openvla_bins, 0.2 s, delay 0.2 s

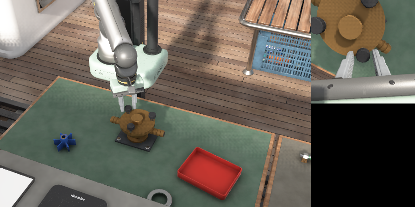R -101 11 1443, -1 75 66, -94 21 -25, 35. Camera 1081, 1 -75 -66

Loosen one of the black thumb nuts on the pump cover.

129 128 128 129 182 176 81
